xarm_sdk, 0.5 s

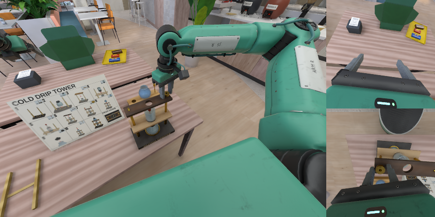R 467 -158 1033, 0 0 -100, -40 92 0, 37. L 836 417 1123, 72 12 -69, 16 -99 0, 101. Base. Camera 128 -25 1362, 61 -21 -77, -33 -94 0
right.set_servo_cartesian([467.5, -158.1, 1032.8, -179.9, 0.1, -156.4])
right.set_gripper_position(284)
left.set_servo_cartesian([836.3, 416.9, 1123.3, -179.6, -46.8, 9.1])
left.set_gripper_position(778)
base.move(0.0, 0.0, 0.0)

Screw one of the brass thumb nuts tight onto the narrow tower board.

right.set_servo_cartesian([467.9, -158.4, 1032.7, -180.0, -0.1, -131.0])
right.set_gripper_position(217)
left.set_servo_cartesian([836.3, 416.8, 1123.1, -179.6, -46.8, 9.1])
base.move(0.0, -0.3, 0.0)
